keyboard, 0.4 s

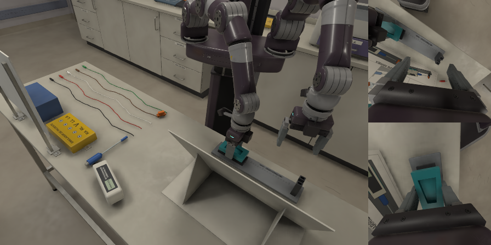R 207 637 572, -1 100 0, 64 0 77, 55. L 358 488 464, 0 100 0, 95 0 -31, 94. Base. Camera 683, 2 66 75, 100 -3 0

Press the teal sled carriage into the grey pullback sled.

R> f20 w1 x10 L> w1
